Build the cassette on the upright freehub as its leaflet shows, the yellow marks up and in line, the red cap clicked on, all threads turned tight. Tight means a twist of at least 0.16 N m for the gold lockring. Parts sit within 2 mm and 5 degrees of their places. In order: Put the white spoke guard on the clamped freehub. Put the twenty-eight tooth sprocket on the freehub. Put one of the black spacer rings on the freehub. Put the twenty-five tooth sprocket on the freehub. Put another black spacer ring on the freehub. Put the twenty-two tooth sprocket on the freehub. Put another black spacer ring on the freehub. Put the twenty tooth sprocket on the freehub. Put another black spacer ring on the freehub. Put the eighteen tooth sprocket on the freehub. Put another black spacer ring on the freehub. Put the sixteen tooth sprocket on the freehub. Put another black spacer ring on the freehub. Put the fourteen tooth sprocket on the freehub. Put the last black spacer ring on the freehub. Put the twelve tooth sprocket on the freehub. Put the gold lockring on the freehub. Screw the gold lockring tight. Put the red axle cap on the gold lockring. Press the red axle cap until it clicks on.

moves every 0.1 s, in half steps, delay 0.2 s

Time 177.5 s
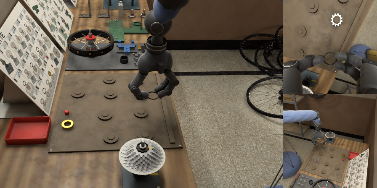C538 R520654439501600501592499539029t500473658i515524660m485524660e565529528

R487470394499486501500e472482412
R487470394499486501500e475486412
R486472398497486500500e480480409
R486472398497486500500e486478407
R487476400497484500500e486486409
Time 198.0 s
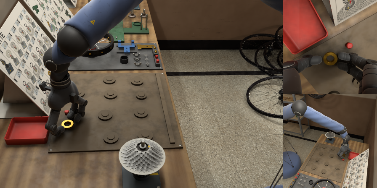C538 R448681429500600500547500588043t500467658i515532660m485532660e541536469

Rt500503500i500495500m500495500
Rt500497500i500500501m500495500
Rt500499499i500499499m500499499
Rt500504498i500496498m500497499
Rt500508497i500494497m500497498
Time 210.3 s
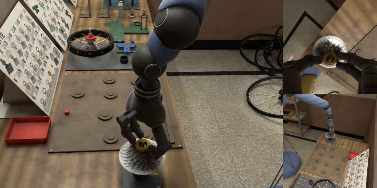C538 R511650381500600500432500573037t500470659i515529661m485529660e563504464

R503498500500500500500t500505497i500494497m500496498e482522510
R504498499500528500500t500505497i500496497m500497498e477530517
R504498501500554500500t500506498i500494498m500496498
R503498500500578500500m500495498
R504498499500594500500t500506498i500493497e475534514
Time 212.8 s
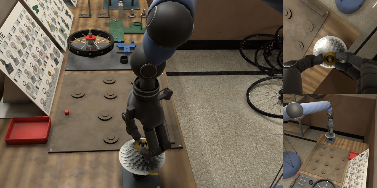C538 R511650381500600500550500414030t500473658i515525661m485525660e542536482

R503498500500594500500
R503498500500594500500
R503498500499592501500
R503498500499588501500e501498501
R503498500500576500500e514466489
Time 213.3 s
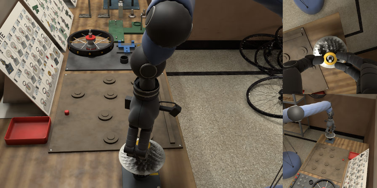C538 R511650381500600500472500404030t500473658i515525661m485525660e541541483

R503498500500560500500e517460486
R503498500500536500500
R501498501500514500500
hold
hold
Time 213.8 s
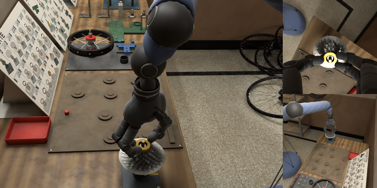C538 R511650382500600500416500446030t500473658i515525661m485525660e543535482

R503496500500500500500
hold
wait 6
R503498500499498501500t500508497i500492496m500493497
R503498500499494501500t500503499i500497499m500498499
R501498501500494500500t500499500i500501500m500501500
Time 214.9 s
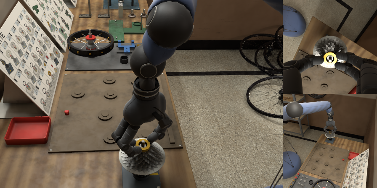C538 R511650382501600500415501447030t500473658i515525661m485524660e543535482

R501498501501490501500t500498500i500502500m500502500
R500498500501472501500t500496500i500504500m500504500
R501498499500450500500
R503498500500428500500e511478492
R503496500500414500500m500502500
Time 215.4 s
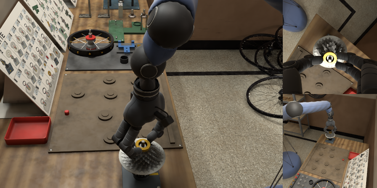C538 R511650381500600500426500433036t500470658i515528661m485527660e544534482

R503496500500408500500t500501500
R501496499500406500500t500501500i500500499
R503498500500404500500
R504496499500404500500
R504496499500402500500m500499500
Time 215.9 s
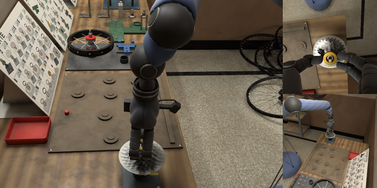C538 R510650381500600500500500400038t500469658i515529660m485530661e547527479

R501496499500402500500e507486487
R503496497500402500500
R504498499500402500500
R504496499500402500500
R504496499500402500500
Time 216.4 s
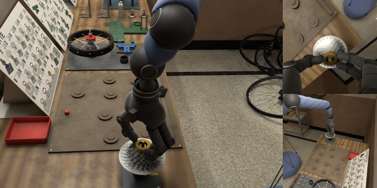C538 R510650381500600500580500441037t500470658i515529660m485529660e551520475

R503496500500400500500
R503496500500402500500
R506496500499402499500
R506496500497402500500
R504496501499402501500
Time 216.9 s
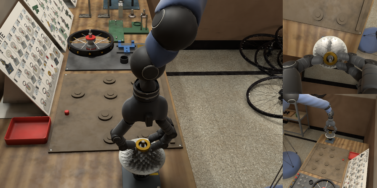C538 R511650381500600501595500530037t500470658i515529660m485529660e556512469

R504496501500402500500
R506496500500402500500e514482475
R504496501499406501500e506492486
R503498503500406500500e500500494
R503498503500404500500e494506497
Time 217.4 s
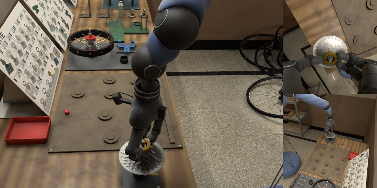C538 R511650381500600500533500594037t500470658i515529660m485529660e562505464

R504498501500404500500e494506500
R503496500500406500500e496504499
R503496500500406500500e496506499
R503496500500412500500t500505500i500495500m500495499e490510504
R503496503500426500500e476526521
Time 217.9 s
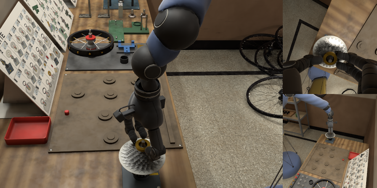C538 R511651381500600500453500588037t500470658i515529660m485529660e563504463

R501496501500444500500i500495500m500495500e467538530
R501498501500472500500t500499500i500499500m500500499
R503500500500500500500t500501499i500498499m500499499e482522510
R504498499500528500500i500499499e476530516
R503498500500554500500t500503499i500498499m500498500
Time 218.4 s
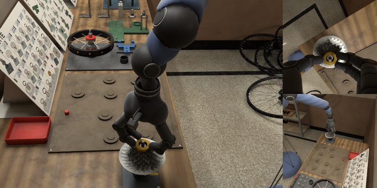C538 R511650381500600500412500547031t500472659i515526660m485524660e559508468

R503498500500578500500t500503499i500497499m500497500
R504498499501596501500
R504498499501600501500e475536514
R503498497500600500500
R501500499500600500500t500504499m500497499
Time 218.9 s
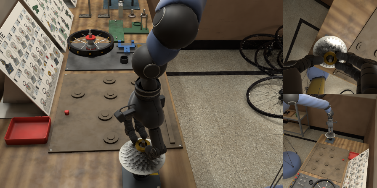C538 R511650381500600500459500591031t500472658i515526660m485524660e555514472

R501498499500602500500i500496499
R501498499500598500500t500505498m500496498e480534511
R501500499500598500500t500506498i500495498m500495498
R501500499500596500500
R501498499500596500500e482530507
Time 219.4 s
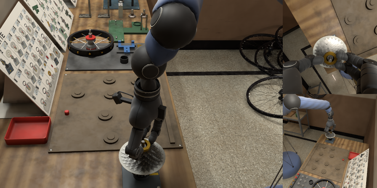C538 R511650381500600500542500591030t500473658i515526660m485524660e550522477

R501498499500596500500t500507498i500493498m500493498
R501500499500596500500
R501500499501594501500e484528504
R503500500501594501500t500508497i500492497m500492497
R501500501500596500500
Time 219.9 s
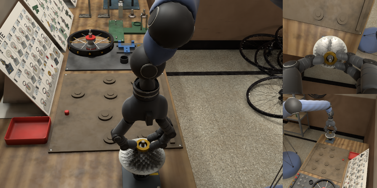C538 R511650381500600500597500522030t500473658i515526660m485525660e546529479

R501500501500594500500t500509496i500491496m500491496e487528507
R501500501500596500500
R503500500500596500500t500510496
R503500500500596500500e487524504
R503500500500594500500
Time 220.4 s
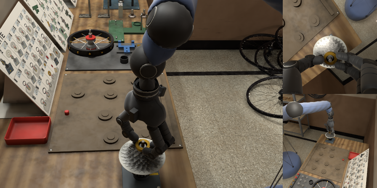C538 R511650381500600500572500430030t500473658i515526660m485524660e543535482

R503500500500594500500
R503498500500596500500e489526506
R503498500500596500500t500511496i500490496m500490495
R503500500500594500500
R503498500500590500500
